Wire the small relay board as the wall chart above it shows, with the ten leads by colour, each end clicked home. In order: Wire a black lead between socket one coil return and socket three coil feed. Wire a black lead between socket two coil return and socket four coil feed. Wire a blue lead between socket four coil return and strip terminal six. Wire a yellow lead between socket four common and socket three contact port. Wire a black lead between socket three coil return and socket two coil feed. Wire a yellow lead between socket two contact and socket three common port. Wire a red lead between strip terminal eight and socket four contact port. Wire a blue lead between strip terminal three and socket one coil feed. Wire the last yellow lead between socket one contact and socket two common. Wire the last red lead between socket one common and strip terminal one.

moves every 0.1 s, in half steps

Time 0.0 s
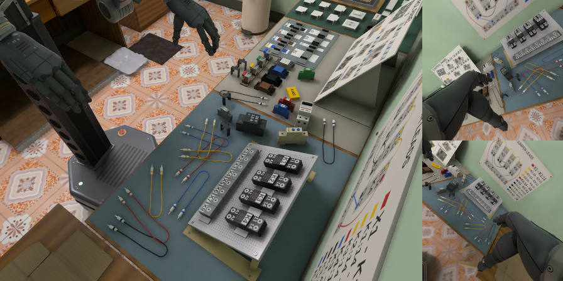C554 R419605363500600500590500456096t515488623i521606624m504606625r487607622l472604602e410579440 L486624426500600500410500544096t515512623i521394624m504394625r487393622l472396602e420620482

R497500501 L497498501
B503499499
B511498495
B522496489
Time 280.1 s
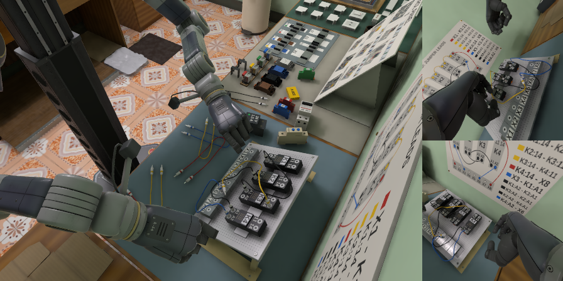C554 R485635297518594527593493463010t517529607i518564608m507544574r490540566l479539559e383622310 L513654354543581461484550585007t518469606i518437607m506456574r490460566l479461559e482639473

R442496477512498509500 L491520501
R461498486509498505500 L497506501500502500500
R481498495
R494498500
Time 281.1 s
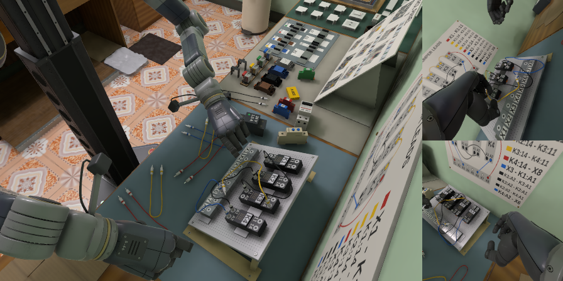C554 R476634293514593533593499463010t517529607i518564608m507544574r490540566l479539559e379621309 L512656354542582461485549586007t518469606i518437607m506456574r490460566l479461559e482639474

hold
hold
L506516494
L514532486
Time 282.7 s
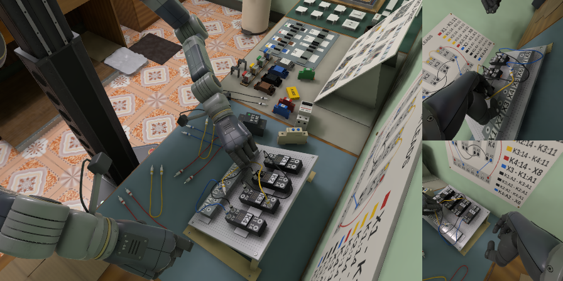C554 R476634293514593533593499463010t517529607i518564608m507544574r490540566l479539559e379621309 L517666349542582461485549586002t518465606i518440608m506456574r490460566l479461559e481641469

Li501506500
Li501506500
Lt500499500i501505500
Lt500498500i501505499
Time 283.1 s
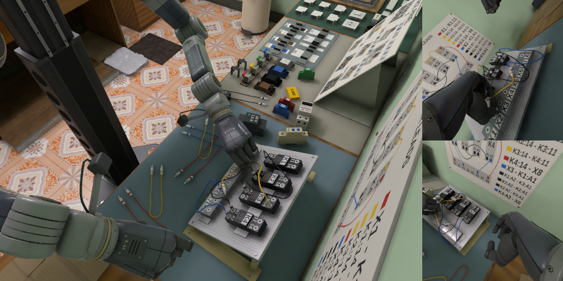C554 R476634293514593533593499463010t517529607i518564608m507544574r490540566l479539559e379621309 L517666349542582461485549586000t518463606i519446608m506456574r490460566l479461559e481641469

Lt500497500i500505499
Li500505499
Lt500496500i500505499
Lt500495499
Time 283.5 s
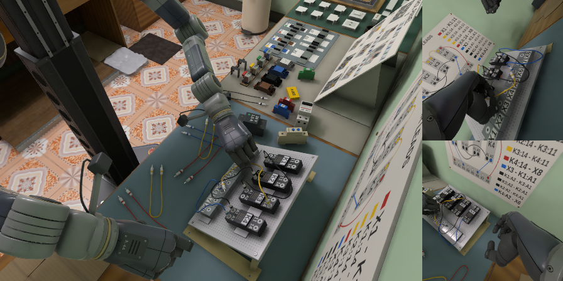C554 R476634293514593533593499463010t517529607i518564608m507544574r490540566l479539559e379621309 L517666349542582461485549586000t517462607i519449609m506456574r490460566l479461559e481641469

Lt500495499
Lt500498498i500503498
Lt500495497i501505496m500500498r500500498l500500499
Li501506496m500500497r500500497l500500497
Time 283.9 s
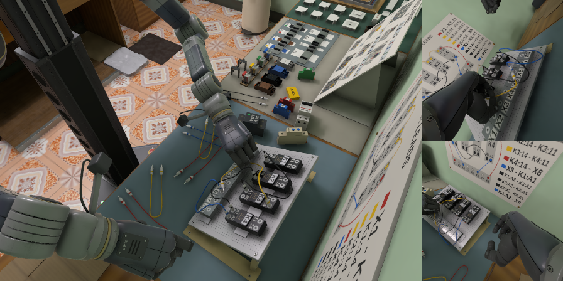C554 R476634293514593533593499463010t517529607i518564608m507544574r490540566l479539559e379621309 L517666349542582461485549586000t517461607i519449608m506456573r490460565l479461559e481641469

L497496501499500502500m500500497
L493484502501500504500m500500497r500500497
L489466500499502508500t500495497m500500497r500500497l501500498e533478501
L490450492498502518500m500500497l501499498e559460496
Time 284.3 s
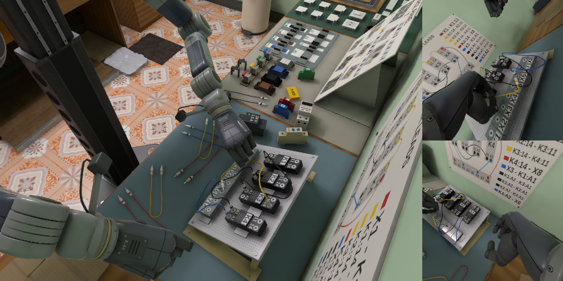C554 R476634293514593533593499463010t517529607i518564608m507544574r490540566l479539559e379621309 L516661349538584460483548586000t518461607i519450608m506456569r490460562l479461556e484639470

L489442483499504527500m500500497r500500497l500499498e574446484
L489436477501506532500m500500497l500500498
R499500502 L488434474500506534500m500500497r500499498l500500498
L486434474499504533500r500499498l500499498
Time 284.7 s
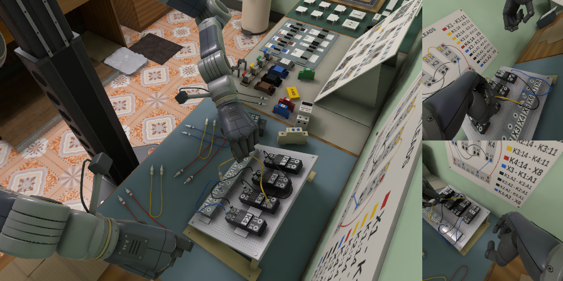C554 R476634293514593533593499463010t517529607i518564608m507544574r490540566l479539559e379621309 L513648343515590459475544587000t518461607i519450608m506456566r490460559l479460553e500626465

L484434473499504533500m500499498
L482436472499506533500r500499499
L481438470499506533500
L479440469499506533500r499498499
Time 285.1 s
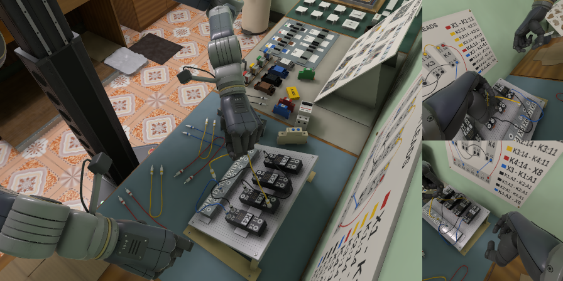C554 R476634293514593533593499463010t517529607i518564608m507544574r490540566l479539559e379621309 L508635336491590458468537587000t518461607i519450608m506455564r490459558l478459552e509615459

L477442468499506533500
L477446468499504532500e517468464
L479452471497504531500e511474464
L479460471499504527500
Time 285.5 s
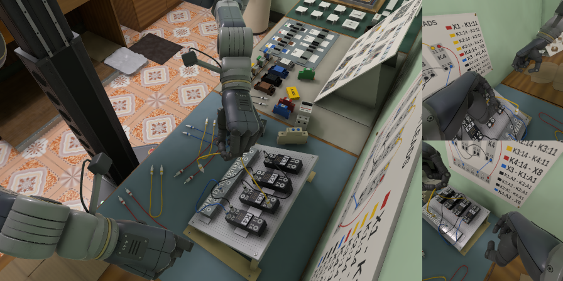C554 R476634293514593533593499463010t517529607i518564608m507544574r490540566l479539559e379621309 L503623329469585458464530588000t518461607i519450608m506455564r490457557l478459552e513608451

L479472471499504525500
L478484473498504523500
L480490474498502518500
L483496477499502515500
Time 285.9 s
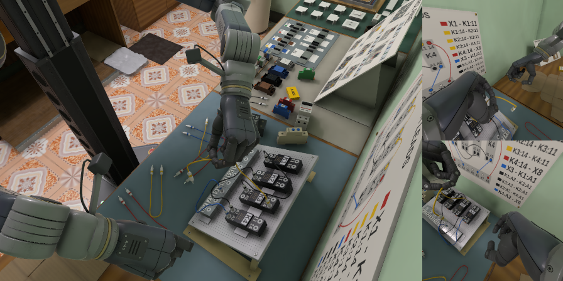C554 R476634293514593533593499463010t517529607i518564608m507544574r490540566l479539559e379621309 L498620322455579459462525589000t518461607i519450608m506455564r490457557l478459552e512607444

L484500479499502515500
L485500484500502513500
L488500487499500508500
L492500493500500506500
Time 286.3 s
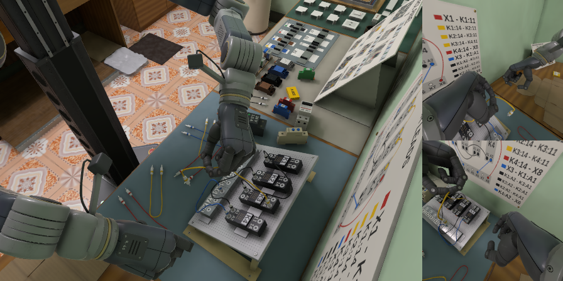C554 R476634293514593533593499463010t517529607i518564608m507544574r490540566l479539559e379621309 L495620318448575459461521589000t518461607i519450608m506455564r490457557l478459552e511608439

L495498496
L498498499
hold
hold
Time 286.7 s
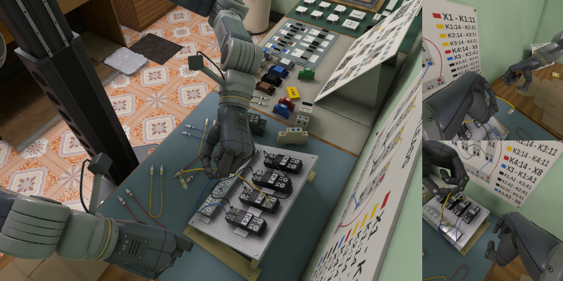C554 R476634293514593533593499463010t517529607i518564608m507544574r490540566l479539559e379621309 L495620318447574459460521589000t518461607i519450608m506455564r490457557l478459552e511609438

hold
hold
hold
hold
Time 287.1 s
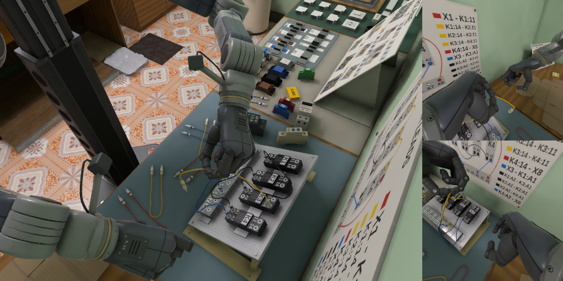C554 R476634293514593533593499463010t517529607i518564608m507544574r490540566l479539559e379621309 L495620318447574459460521589000t518461607i519450608m506455564r490457557l478459552e511609438

hold
hold
R500494517495506496500
R500490534490512492500
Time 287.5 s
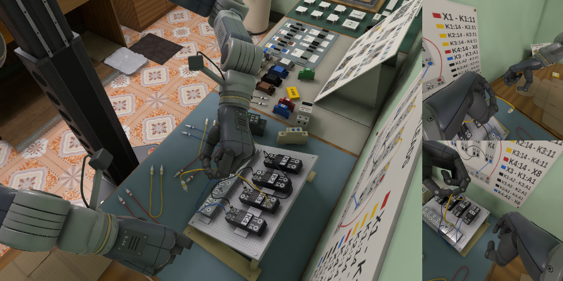C554 R476634295517594531592497461010t517529607i518564608m507544574r490540566l479539559e378622310 L495620318447574459460521589000t518461607i519450608m506455564r490457557l478459552e511609438

R501486551485516488500
R501482562482520485500
R504480565483524483500
R505482563483522481500
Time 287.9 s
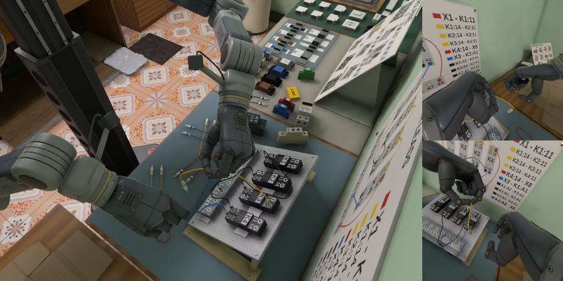C554 R477630307531594515583481448010t517529607i518564608m507544574r490540566l479539559e375630318 L495620318447574459460521589000t518461607i519450608m506455564r490457557l478459552e511609438

R506486555485518484500
R505490544487516489500e504524529
R508494537494508494500e510512512
R513496530497502497500e515504501
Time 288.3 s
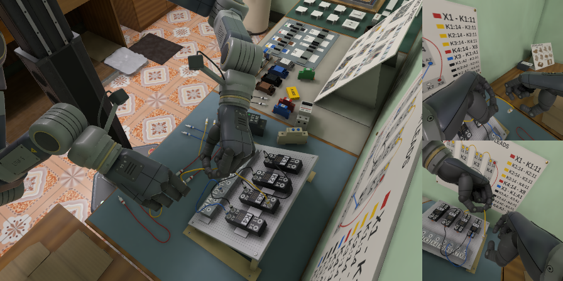C554 R479628316540592505576470443010t517529607i518564608m507544574r490540566l479539559e375636325 L495620318447574459460521589000t518461607i519450608m506455564r490457557l478459552e511609438

R516500525
R515500523
R509502516
R502500507
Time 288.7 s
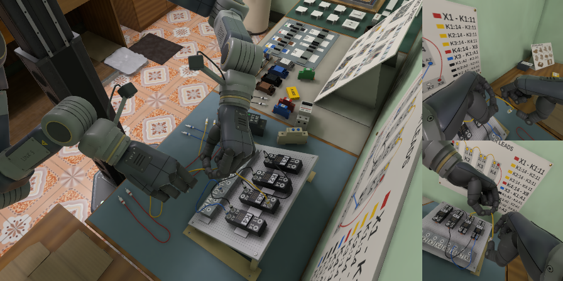C554 R482629319540592505576470443010t517529607i518564608m507544574r490540566l479539559e379637325 L495620318447574459460521589000t518461607i519450608m506455564r490457557l478459552e511609438

hold
hold
R500502500
R503506499
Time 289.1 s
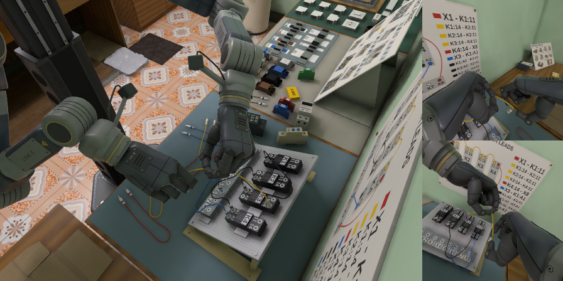C554 R482629319540592505576470443010t517529607i518564608m507544574r490540566l479539559e379637325 L495620318447574459460521589000t518461607i519450608m506455564r490457557l478459552e511609438

hold
hold
hold
R499500504
